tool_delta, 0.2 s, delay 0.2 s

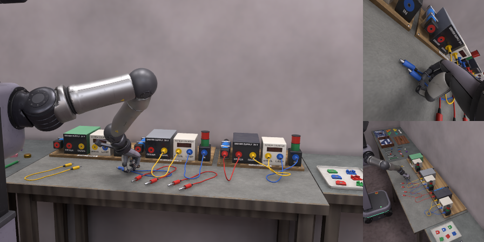R -190 470 1375, -1 100 0, 59 0 81, 0, tips 14 31 90, 16 43 91, 6 38 53, -8 35 47. Base. Camera 469, 0 19 98, 100 -1 0

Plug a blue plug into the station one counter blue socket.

R504499473499500507501t503512494i502490493m500500499r500500500 B500500500
